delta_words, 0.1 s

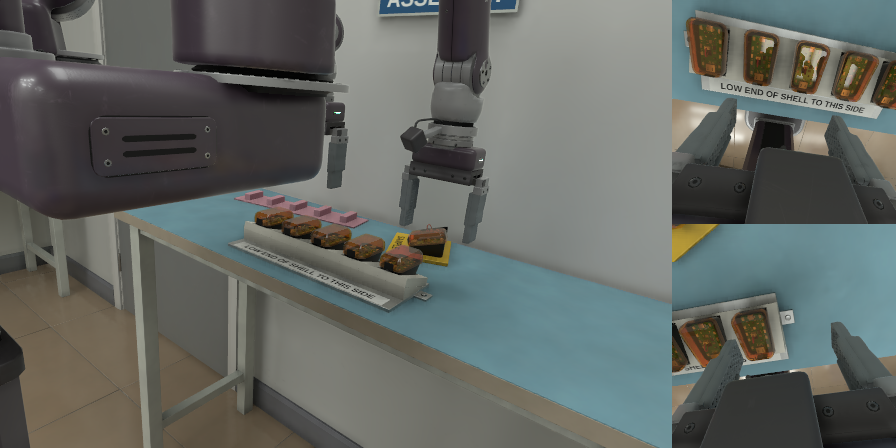R 170 187 638, -1 100 0, 79 0 -61, 94. L -32 143 733, 1 100 0, 79 0 -61, 94. Base. Camera 302, 2 30 96, 100 -8 0

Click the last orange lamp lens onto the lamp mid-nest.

done
